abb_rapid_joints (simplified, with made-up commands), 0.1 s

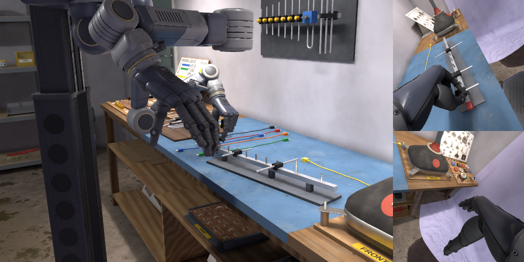R joints 5 88 87 124 -55 -104 -103, 291 -460 264, 0 0 -100, 94 -34 0, 96, tips 15 -12 123, 21 106 124, 4 106 125, -13 107 122, -28 104 102. L joints 56 0 -26 112 42 -108 -60, 337 213 95, -13 -14 -98, -67 75 -2, 5, tips 15 -32 124, 15 -61 126, 7 -44 66, -10 -41 59, -22 -41 54. Torso joints 582. Base. Camera 379 -1115 452, -9 97 -24, 100 8 -4
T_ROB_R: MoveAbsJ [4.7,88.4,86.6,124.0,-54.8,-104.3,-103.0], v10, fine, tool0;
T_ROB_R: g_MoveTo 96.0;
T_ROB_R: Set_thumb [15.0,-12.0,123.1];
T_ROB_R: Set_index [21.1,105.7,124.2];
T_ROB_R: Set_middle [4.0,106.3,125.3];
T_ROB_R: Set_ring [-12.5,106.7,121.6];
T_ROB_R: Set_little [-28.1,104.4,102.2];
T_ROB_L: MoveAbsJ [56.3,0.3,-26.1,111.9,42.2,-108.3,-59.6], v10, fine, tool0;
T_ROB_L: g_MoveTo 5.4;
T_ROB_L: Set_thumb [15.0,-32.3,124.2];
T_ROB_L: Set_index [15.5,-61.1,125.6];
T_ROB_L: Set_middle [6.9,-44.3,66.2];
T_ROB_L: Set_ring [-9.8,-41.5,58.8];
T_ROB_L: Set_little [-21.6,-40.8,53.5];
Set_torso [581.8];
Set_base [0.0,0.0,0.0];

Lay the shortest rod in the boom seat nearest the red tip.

T_ROB_L: MoveAbsJ [57.3,-1.4,-24.9,111.0,43.2,-107.4,-62.8], v80, fine, tool0;
T_ROB_L: g_MoveTo 0.0;
T_ROB_L: Set_thumb [15.4,-39.0,122.3];
T_ROB_L: Set_index [16.4,-54.5,123.8];
T_ROB_L: Set_middle [6.8,-44.4,66.4];
T_ROB_L: Set_ring [-9.9,-41.4,58.8];
T_ROB_L: Set_little [-21.4,-40.8,53.6];
